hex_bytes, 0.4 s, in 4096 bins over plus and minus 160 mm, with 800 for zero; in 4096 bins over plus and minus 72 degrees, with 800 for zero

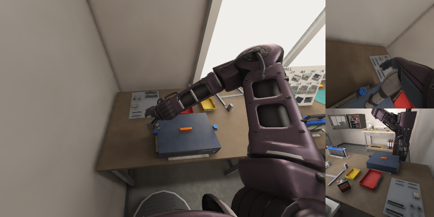R -53 463 329, -1 100 1, -61 -2 79, 81, tips 13 -11 103, 20 89 104, 5 90 105, -8 34 55, -18 33 50. Base. Head -12 48. Camera 660, 0 74 67, 100 0 0

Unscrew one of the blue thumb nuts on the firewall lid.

7D37DE82680D806831000800800800800800800800800800800800800800800800800800800800800
